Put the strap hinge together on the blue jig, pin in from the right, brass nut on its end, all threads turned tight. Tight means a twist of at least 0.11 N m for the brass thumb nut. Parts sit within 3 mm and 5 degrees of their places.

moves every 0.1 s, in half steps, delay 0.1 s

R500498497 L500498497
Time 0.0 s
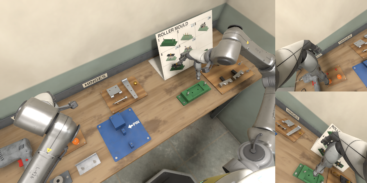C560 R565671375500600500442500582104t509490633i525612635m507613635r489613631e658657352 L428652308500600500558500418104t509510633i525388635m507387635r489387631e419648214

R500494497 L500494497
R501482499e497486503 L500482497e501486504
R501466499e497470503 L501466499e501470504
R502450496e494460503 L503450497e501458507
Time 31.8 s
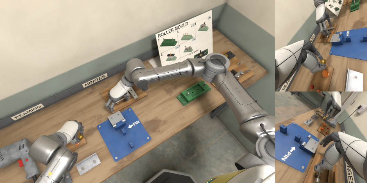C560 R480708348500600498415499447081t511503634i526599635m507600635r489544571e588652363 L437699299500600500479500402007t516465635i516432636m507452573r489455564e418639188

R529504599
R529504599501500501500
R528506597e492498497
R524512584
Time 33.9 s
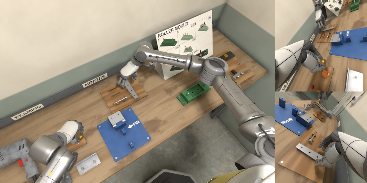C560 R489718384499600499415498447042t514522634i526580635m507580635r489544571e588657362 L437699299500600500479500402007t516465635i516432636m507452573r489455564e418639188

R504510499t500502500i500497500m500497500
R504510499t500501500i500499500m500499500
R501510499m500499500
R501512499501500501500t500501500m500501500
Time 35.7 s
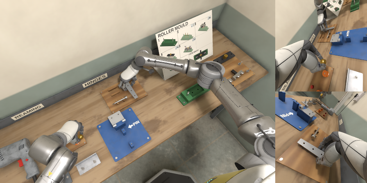C560 R489727385498600500415498447031t515527634i526573635m507574635r489544571e586663361 L437699299500600500479500402007t516465635i516432636m507452573r489455564e418639188

Rt500504499i500499499m500498499
Rt501510498i499497499m500496498r500500497
Rt501513497i499495499m500495498
Rt501512497m500495498r500500497
Rt501512497i500493498m500493498r500500497
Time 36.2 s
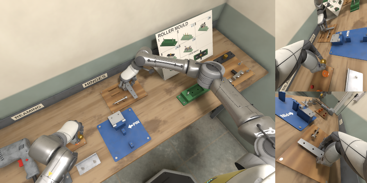C560 R489727385498600500415498447028t515528634i525572635m507573635r489544569e586663361 L437699299500600500479500402007t516465635i516432636m507452573r489455564e418639188

Rt501511497r500500497
Rt500511498r500500497
Rt501512497r500501497
Rt501512497i499495499r500501497
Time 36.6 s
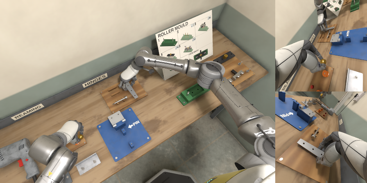C560 R489727385498600500415498447027t515528634i526571635m507572635r489544565e586663361 L437699299500600500479500402007t516465635i516432636m507452573r489455564e418639188

R503494497t501513497m499494498r500501497
R503488497t501512497
R504474499t501512497r500501498
R504454499t501512497e496472507
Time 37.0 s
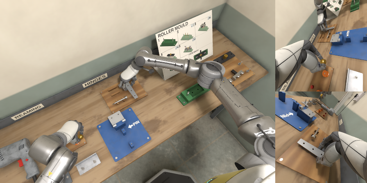C560 R489726384498600500415498447027t515528634i526571635m507572635r489545562e587662361 L437699299500600500479500402007t516465635i516432636m507452573r489455564e418639188

R503436494t501512497r500501499
R500422486t501512497
R501430466t501512498
R499452438t501512498
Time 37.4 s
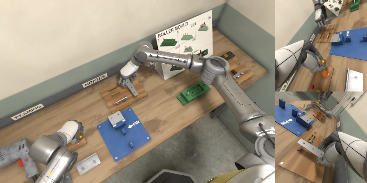C560 R489715383498600500415498447027t515528634i526571635m507572635r489546560e589655363 L437699299500600500479500402007t516465635i516432636m507452573r489455564e418639188

R500476412t500512497
R499490397t501512497e518492505
R498496390499498499500t500512497
R498496390t500512497
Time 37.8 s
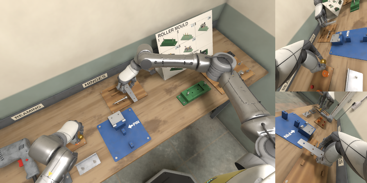C560 R489708367498600500415499447027t515528634i526571635m507572635r489546560e595652364 L437699299500600500479500402007t516465635i516432636m507452573r489455564e418639188

R498498390t500512497
R498498390500500500500t500512497
R497496388t500512497
R497496388t500512497
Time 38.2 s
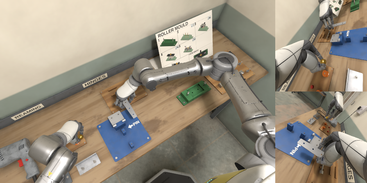C560 R488708343499600501415500447027t515528634i526571635m507572635r489546560e596652364 L437699299500600500479500402007t516465635i516432636m507452573r489455564e418639188

R498498392t500512497
R499502397499500499500t500512497e469510493
R499510411t500512497
R499520438t500512497
